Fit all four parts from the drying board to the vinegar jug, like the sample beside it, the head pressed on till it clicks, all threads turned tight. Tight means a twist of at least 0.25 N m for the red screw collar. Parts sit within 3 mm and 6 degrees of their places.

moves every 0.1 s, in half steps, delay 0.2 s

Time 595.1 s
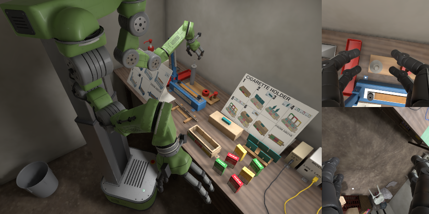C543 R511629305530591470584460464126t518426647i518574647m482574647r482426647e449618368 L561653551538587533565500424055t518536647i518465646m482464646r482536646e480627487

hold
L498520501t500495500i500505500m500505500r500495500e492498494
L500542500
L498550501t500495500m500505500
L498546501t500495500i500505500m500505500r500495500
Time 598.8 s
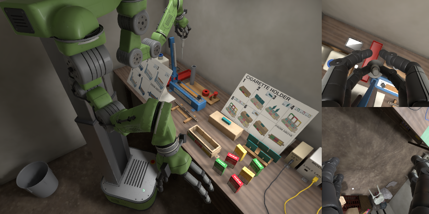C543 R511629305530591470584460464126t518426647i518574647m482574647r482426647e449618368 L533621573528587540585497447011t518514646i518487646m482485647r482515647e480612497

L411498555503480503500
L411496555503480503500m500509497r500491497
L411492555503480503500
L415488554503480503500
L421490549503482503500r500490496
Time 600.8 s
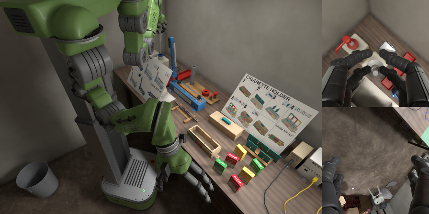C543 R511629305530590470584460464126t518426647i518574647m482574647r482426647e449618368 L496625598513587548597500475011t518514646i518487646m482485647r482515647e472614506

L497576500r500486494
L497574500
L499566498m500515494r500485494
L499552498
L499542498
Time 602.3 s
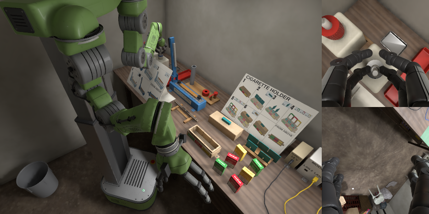C543 R511629305530590470584460464126t518426647i518574647m482574647r482426647e449618368 L496665598513587548597500475011t518514646i518487646m482485647r482515647e470631496

L499502498
hold
Lt500506500i500494500m500512493r500489494
L499500498t500512500i500488500m500505494r500496495
Lt500516500i500483501m500497496r500504496
Lt500516500i500482500m500488498r500512498
Lt500511500m500485500r500515499
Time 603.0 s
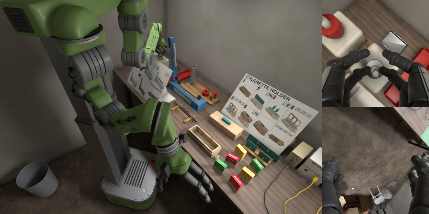C543 R511629305530590470584460464126t518426647i518574647m482574647r482426647e449618368 L496666598513587548597500475032t518525647i518476646m482484644r482516644e470631495

Li500493500m500484502r500515502
Lm500489503r500511503
Lm500493503
hold
hold
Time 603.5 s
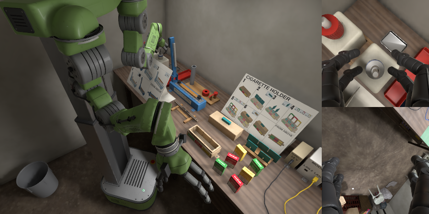C543 R511629305530590470584460464126t518426647i518574647m482574647r482426647e449618368 L496665598513587548597500475056t518536647i518464647m482465646r482535646e470631495

L497466500
L500430500499498498500
L510408500498486491500
L524404498494476484500
L551414496492470478500
L576432497491468474500
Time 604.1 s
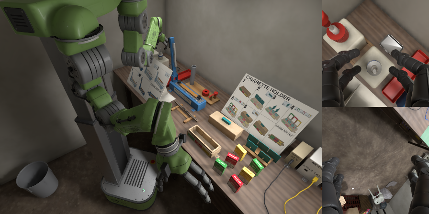C543 R511629305530590470584460464126t518426647i518574647m482574647r482426647e449618368 L498651598513586549598496481056t518536647i518464647m482464647r482536646e471625500

L590452496490468472500
L597466492490470472500
L601478484490472472500
L598490474489472470500
L592500458486472470500
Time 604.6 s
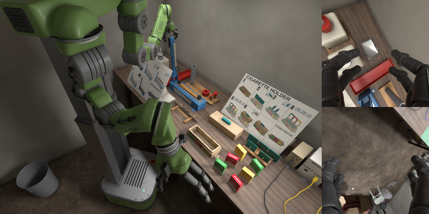C543 R511629305530590470584460464126t518426647i518574647m482574647r482426647e449618368 L520636596520586546595472511056t518536647i518464647m482464647r482536646e480620507

L586508444484472472500
L576516435482472476500
L568524426481472477500
L559532420482474478500
L553538420481476480500
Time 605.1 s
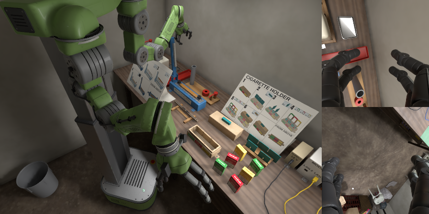C543 R511629305530590470584460464126t518426647i518574647m482574647r482426647e449618368 L544639583529587541579454540056t518536647i518464647m482464647r482536646e486623503

L549544418479474484500
L546546421477474488500
L543552423478474492500
L541556424478472495500
L539560424477472498500
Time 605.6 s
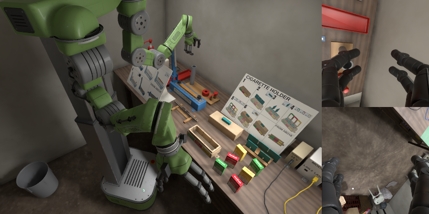C543 R511629305530591470584460464126t518426647i518574647m482574647r482426647e449618368 L559650561533589532559454566056t518536647i518464647m482464647r482536646e487629494

L535562427477472501500
L533566426475472505500
L531570428475472505500
L528572430478472508500
L526574431478470511500
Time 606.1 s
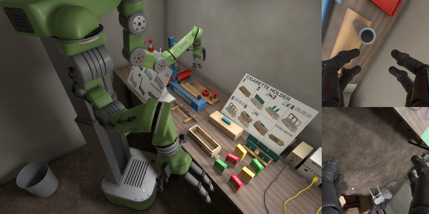C543 R511629305530590470584460464126t518426647i518574647m482574647r482426647e449618368 L569668541524595521539471587056t518536647i518464647m482464647r482536646e492633490

L528574433479470512500
L528574433479470512500
L526572437482472512500
L524570444483472514500
L517558458487478513500
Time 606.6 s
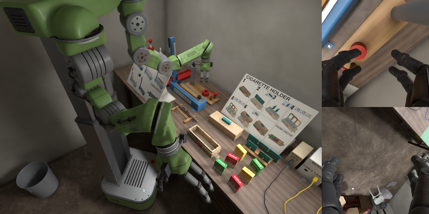C543 R511629305530590470584460464126t518426647i518574647m482574647r482426647e448618368 L577689522509599507514491599056t518536647i518464647m482464647r482536646e501633489

L510542474492484509500
L501522489
hold
hold
L498496501500498500500
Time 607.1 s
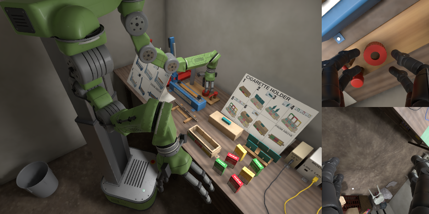C543 R511629305530591470584460464126t518426647i518574647m482574647r482426647e448618368 L580701514500600500500500600056t518536647i518464647m482464647r482536646e507632489

hold
L500498500500500500500
L499502498
L499518498
L497534500
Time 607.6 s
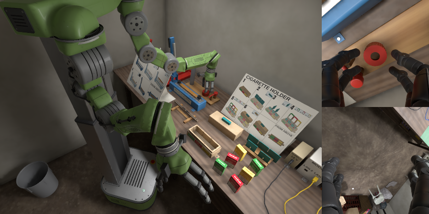C543 R511629305530591470584460464126t518426647i518574647m482574647r482426647e448618368 L580701514500600500499500600056t518536647i518464647m482464647r482536646e508632489

L496540501
L497532500
L497518500
hold
Lm500497500
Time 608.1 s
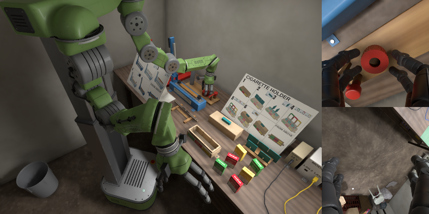C543 R511629305530590470584460464126t518426647i518574647m482574647r482426647e448618368 L580709515500600500499500600056t518536647i518464647m482466647r482536646e508633490

hold
Lt500497500i500503500m500502500r500498500
Lt500495500i500505500m500505500r500495500
Lt500495500i500505500m500505500
Lt500495500i500505500m500505500r500495500
Lt500495500i500505500m500505500r500495500
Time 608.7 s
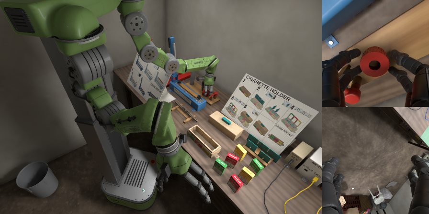C543 R511629305530590470584460464126t518426647i518574647m482574647r482426647e448618368 L580709514500600500499500600049t518532647i518467647m482469647r482533646e508633489

Lt500495500i500505500m500505500r500495500
Lt500495500i500505500m500505500r500495500
Lt500500499i500505500m500501500r500495500
Lt500497499i500504499m500505499r500497499
Lt500492498i500510497m500512497r500491498
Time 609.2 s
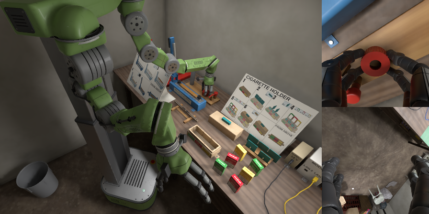C543 R511629305530590470584460464126t518426647i518574647m482574647r482426647e448618368 L580709514500600500499500600038t518527647i518473647m482474647r482527647e508633489

Lt500487497i500516495m500518494r500485495
Li500517495m500518494r500483495
L498492501500498497500
L497464503502490493500
L492434506504478489500
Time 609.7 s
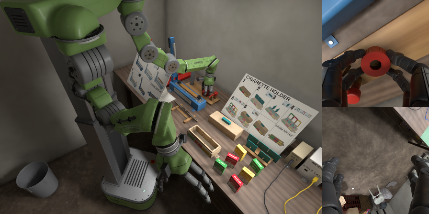C543 R511629305530591470584460464126t518426647i518574647m482574647r482426647e448618368 L580709514500600500499500600035t519526646i518475646m482476646r482526646e508633489

L487412519506464482500
L481404534508454478500
L477406548506450479500
L475412557503448479500
L473418564503448479500
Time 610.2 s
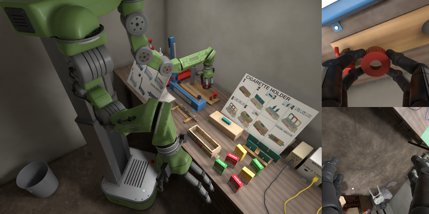C543 R511629305530590470584460464126t518426647i518574647m482574647r482426647e448618368 L578690520514599507470497595035t519526646i518475646m482476646r482526646e497636488

L471422568503450479500
L470424571502452480500
L467426574502454480500
L465428573499454480500
L461430576499454480500
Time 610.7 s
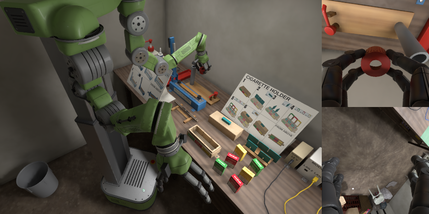C543 R511629305530591470584460464126t518426647i518574647m482574647r482426647e449618368 L571668538527594519431505572035t519526646i518475646m482476646r482526646e491636490

L459434576498454481500
L456438575496454483500
L453442578493454482500
L448448579492454484500
L441454580491454486500
